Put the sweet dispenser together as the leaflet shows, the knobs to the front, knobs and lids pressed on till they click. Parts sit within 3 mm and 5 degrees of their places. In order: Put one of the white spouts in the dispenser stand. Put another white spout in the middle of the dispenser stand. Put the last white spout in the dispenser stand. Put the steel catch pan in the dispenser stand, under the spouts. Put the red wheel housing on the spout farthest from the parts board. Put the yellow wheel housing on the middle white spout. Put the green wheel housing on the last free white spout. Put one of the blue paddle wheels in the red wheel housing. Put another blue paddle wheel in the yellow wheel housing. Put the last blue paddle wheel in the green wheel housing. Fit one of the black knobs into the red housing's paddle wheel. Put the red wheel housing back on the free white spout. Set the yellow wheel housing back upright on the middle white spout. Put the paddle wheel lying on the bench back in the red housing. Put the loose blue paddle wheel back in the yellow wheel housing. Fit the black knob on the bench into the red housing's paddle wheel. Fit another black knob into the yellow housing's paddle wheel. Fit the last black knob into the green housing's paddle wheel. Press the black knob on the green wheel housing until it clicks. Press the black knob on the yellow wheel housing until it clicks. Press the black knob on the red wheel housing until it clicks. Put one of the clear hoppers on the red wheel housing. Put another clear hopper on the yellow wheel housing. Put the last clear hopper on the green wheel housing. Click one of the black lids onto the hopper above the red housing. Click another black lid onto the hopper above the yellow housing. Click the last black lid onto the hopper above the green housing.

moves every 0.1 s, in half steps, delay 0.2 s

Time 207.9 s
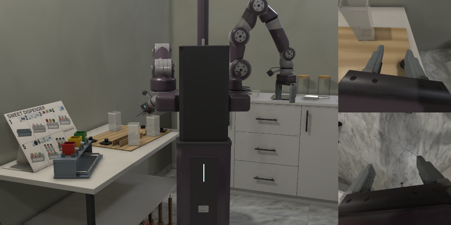C511 R644580721500600500463500593094e605465722 L451629874435556551563503577048e490545798

L510548529
L505526512
L503508503503502500500
hold
hold
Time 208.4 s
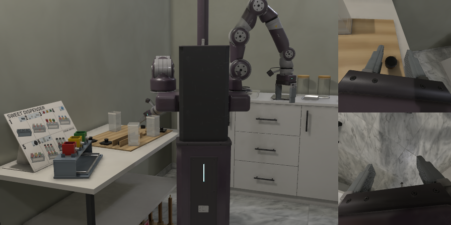C511 R644580720500600500463500593094e605465722 L454639882437554556566500575048e491560799

hold
hold
L497498497
hold
L497498497
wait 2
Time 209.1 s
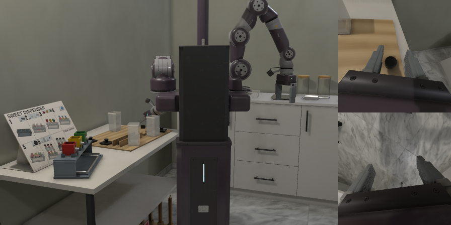C511 R644580721500600500463500593094e605465722 L454639882437554556567500574048e491560798

hold
L497514497
L494530497
L494536497
L497530500
L499524499
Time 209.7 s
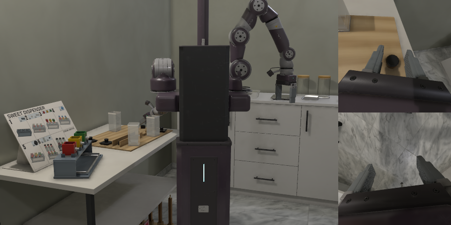C511 R644580721500600500463500593094e605465722 L453644881437554556567500575048e491566798

L500516497
hold
hold
hold
L499500499500500500474
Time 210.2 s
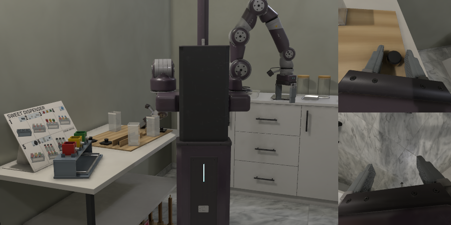C511 R644580721500600500463500593094e605465722 L453648881437554556567500575048e491571797

hold
hold
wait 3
L494482497
L488462492499500501500
L472436482494500505500
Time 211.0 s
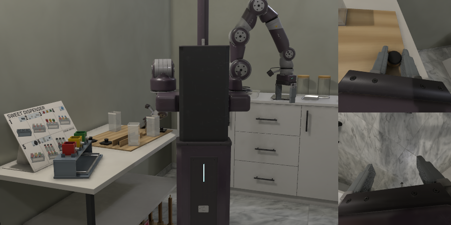C511 R644580721500600500463500593094e605465722 L453648881437554556567500575031e490570797

L459424465488500511500
L451418444482500516500
L450424426475500523500
L455432416471500524500
L459440412468500524500
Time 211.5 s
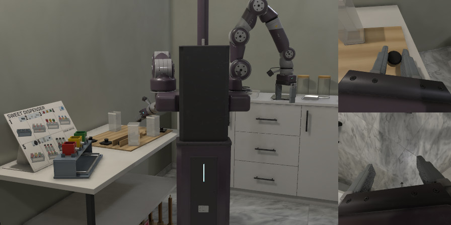C511 R644580720500600500463500593094e605465722 L444632873433553552567513573031e486546796

L464448414467500523500
L469458420468500521500
L479474448480500513500
hold
L497496497499498501500
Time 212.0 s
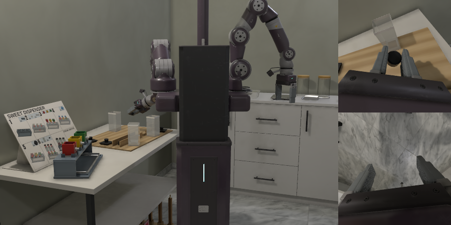C511 R644580720500600500463500593094e605465722 L436619852424552540564545563031e484529792

hold
hold
L490486466486502508500
L480474434471502516500
L476468421465502516500
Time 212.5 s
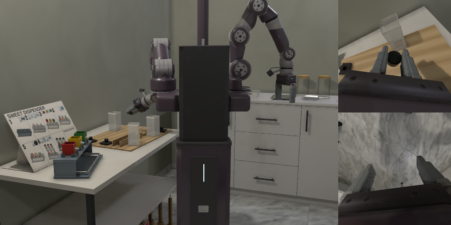C511 R644580721500600500463500593094e605465722 L435618850423551538562548562031e484528792

L475470420464502517500
L477472423463502516500
L479476421461502514500
L480478426463502513500
L480478426461502511500
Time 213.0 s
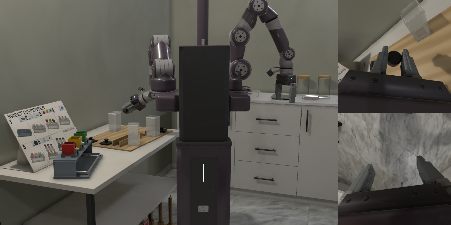C511 R644580720500600500463500593094e605465722 L429610831417550525556573540031e482518787

L480478426461502511500
L483480426461502509500
L484482427460502507500
L484482427460504507500
L483482429460504504500
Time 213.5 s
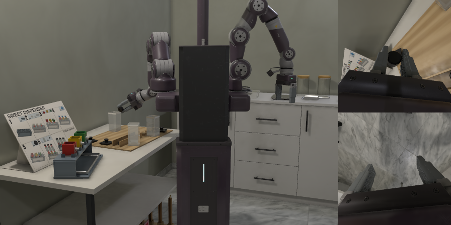C511 R644580720500600500463500593094e605465722 L425605812413549511550586511031e480511784

L484484427462502503500
L484486427460502501500
L486486429460504501500
L487486430460504499500
L487488430462504497500
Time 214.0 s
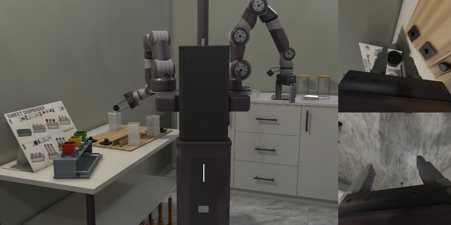C511 R644580720500600500463500593094e605465722 L421601793412548497547586478031e476506780

L487488427461504496500
L487488427461504496500
L487488430462504494500
L488490429461504493500
L488492429462504492500
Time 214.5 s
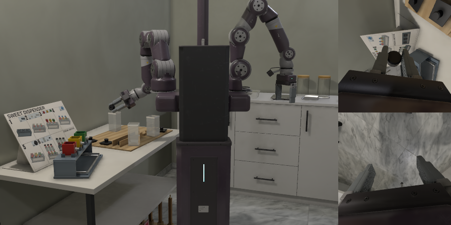C511 R644580720500600500463500593094e605465722 L417598775413547485548571448031e470502776

L488492429464504490500
L487492427462504489500
L489492426462506489500
L490494425464506487500
L490494425465506486500
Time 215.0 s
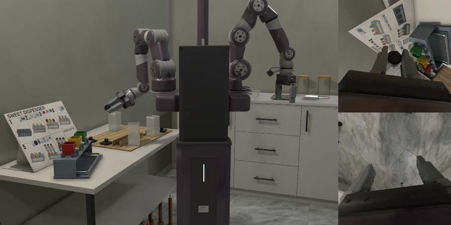C511 R644580720500600500463500593094e605465722 L414596756417548473550544425031e463499770

L490494425467506485500
L490496425465506483500
L490496422465506483500
L489498420467506482500
L490500419468508480500
